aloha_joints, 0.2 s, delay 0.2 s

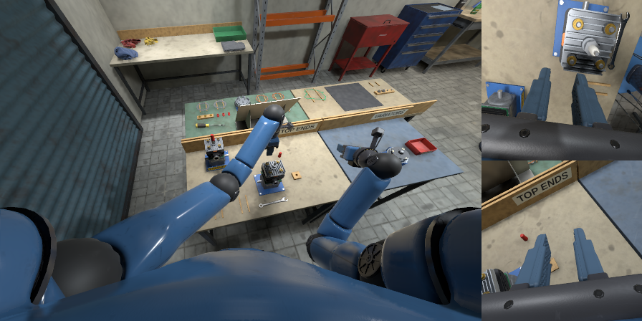R joints 36 9 130 21 -90 163, 520 -436 379, 78 -12 -62, -16 -99 0, 31. L joints -35 46 65 2 -108 134, 579 -135 288, 3 -6 -100, -99 -16 -3, 29. Torso joints 843. Base. Head 0 56. Camera 101 0 907, 56 0 -83, 0 -100 0
[-0.603, 0.801, 1.138, 0.027, -1.879, 2.345, 0.31, 0.628, 0.152, 2.263, 0.369, -1.570, 2.838, 0.33, 0.843, 0.000, 0.000, 0.000, 0.000, 0.977]

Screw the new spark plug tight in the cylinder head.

[-0.695, 0.819, 1.031, 0.004, -1.848, 2.304, 0.31, 0.627, 0.152, 2.264, 0.368, -1.570, 2.839, 0.33, 0.843, 0.000, 0.000, 0.000, -0.001, 0.976]
